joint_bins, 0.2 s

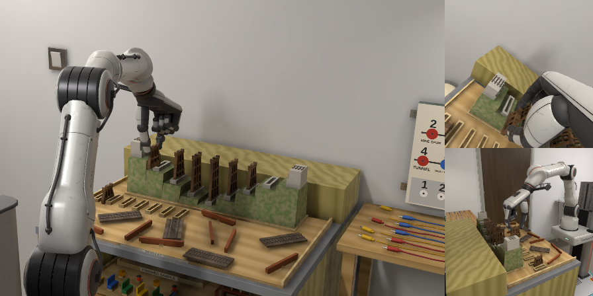R joints -22 23 75 -32 56 13, 735 249 1048, 0 0 -100, 100 3 0, 23, tips 21 37 176, 21 97 178, 9 65 89, -14 60 80, -31 60 72. Torso joints 428. Base. Camera -714 -717 1597, 85 43 -30, 46 -89 3

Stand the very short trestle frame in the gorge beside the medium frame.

129 152 87 127 146 116 14 128 128 128 128 128 128 128 128 128 128 128 128 128 128 128 128 128 128 128
